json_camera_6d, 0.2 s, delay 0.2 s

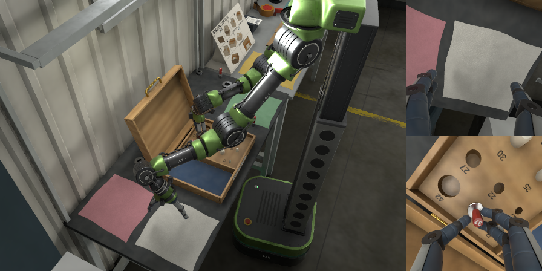R -22 -20 1801, 3 73 69, 40 62 -68, 13, tips 0 -15 145, 12 20 146, -12 10 145. L -141 302 1440, 0 69 73, 96 20 -20, 126, tips 0 75 145, 12 -74 147, -12 -74 147. Base. Camera 1357, 0 -69 -73
{"right": {"position": [-0.022, -0.020, 1.801], "rotation": [0.918, -0.290, 0.272, 0.397, 0.622, -0.675], "gripper": 0.013, "thumb": [0.000, -0.015, 0.145], "index": [0.012, 0.020, 0.146], "middle": [-0.012, 0.010, 0.145]}, "left": {"position": [-0.141, 0.302, 1.440], "rotation": [0.285, -0.697, 0.658, 0.958, 0.204, -0.199], "gripper": 0.126, "thumb": [0.000, 0.075, 0.145], "index": [0.012, -0.074, 0.147], "middle": [-0.012, -0.074, 0.147]}, "base": [0.000, 0.000, 0.000]}

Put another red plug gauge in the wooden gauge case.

{"right": {"position": [-0.022, -0.020, 1.801], "rotation": [0.918, -0.290, 0.272, 0.397, 0.622, -0.675], "gripper": 0.042, "thumb": [0.000, -0.029, 0.146], "index": [0.012, 0.029, 0.146], "middle": [-0.012, 0.029, 0.146]}, "left": {"position": [-0.141, 0.302, 1.440], "rotation": [0.285, -0.697, 0.658, 0.958, 0.205, -0.199], "gripper": 0.126, "thumb": [0.000, 0.075, 0.145], "index": [0.012, -0.074, 0.147], "middle": [-0.012, -0.074, 0.147]}, "base": [0.000, 0.000, 0.000]}
